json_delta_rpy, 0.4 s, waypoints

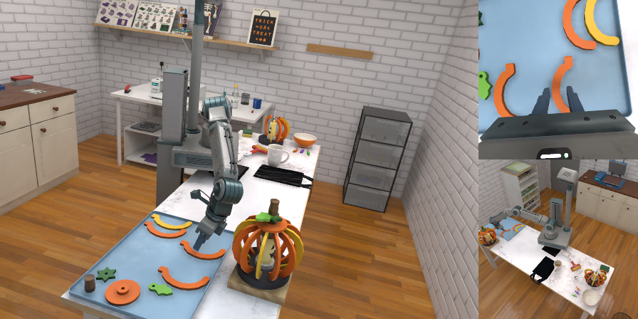R 70 -652 54, -33 11 -94, 32 95 0, 33. Base. Camera 138 -1582 738, 3 92 -38, 99 2 11

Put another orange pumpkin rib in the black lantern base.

{"arm": {"position": {"x": -0.5, "y": -7.7, "z": -17.3}, "rotation": {"roll": -0.3, "pitch": 0.0, "yaw": 0.1}}, "base": {"forward": -0.1, "left": 0.0, "turn_left": 0.0}}
